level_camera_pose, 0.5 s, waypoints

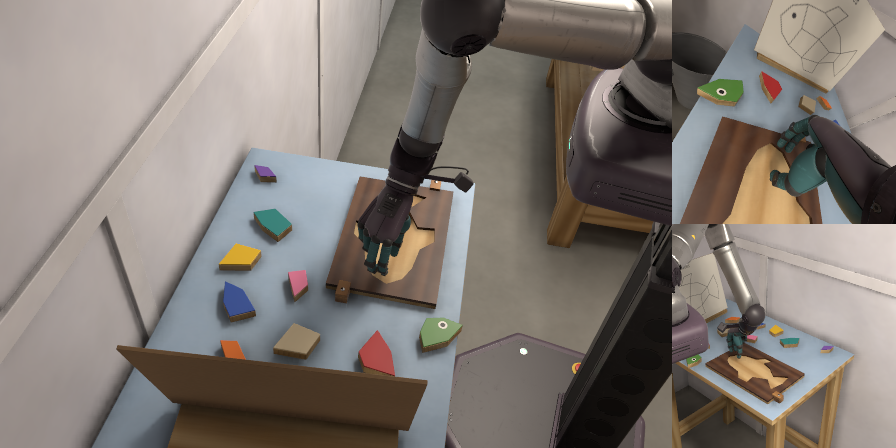R 106 863 771, 0 100 0, -55 0 -83, 35, tips 15 22 125, 24 72 125, 6 72 125, -10 41 63, -21 39 58. Base. Camera 909, 1 71 71, 100 -1 0
R527716443500600500445500417035t500500500i500500500m500500500r500500500l500500500 B500500500

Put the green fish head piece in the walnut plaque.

R527712443500600500445500417066t500485500i500515500m500515500r500499502l500500502 B500499500
